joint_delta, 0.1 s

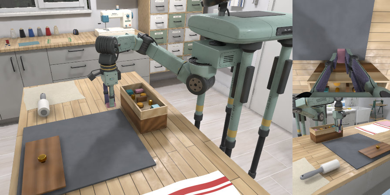R joints 60 112 -73 105 -65 100 50, 672 -24 126, 1 -1 -100, 0 -100 1, 21. Torso joints 618. Base. Camera 871 841 585, -35 -82 -45, -92 39 0

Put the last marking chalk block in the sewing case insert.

R521521547562554503560493 B500500500
